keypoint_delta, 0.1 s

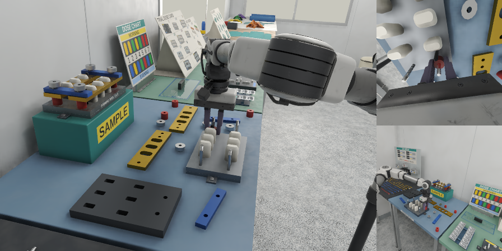R 87 392 790, 0 100 0, -97 0 24, 23. Base. Camera 429, 2 44 90, 100 -4 0

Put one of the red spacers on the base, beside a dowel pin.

R500501500512500497489500503 B500500500
